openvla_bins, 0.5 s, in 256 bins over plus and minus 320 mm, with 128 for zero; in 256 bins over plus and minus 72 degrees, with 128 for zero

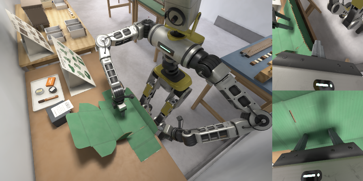R -109 137 895, -3 62 78, 53 68 -51, 71. L 141 232 806, -54 2 84, 71 55 44, 0. Base. Camera 806, 3 -62 -79

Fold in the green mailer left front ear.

128 128 128 128 128 128 165 102 126 119 129 135 131 0 128 128 128
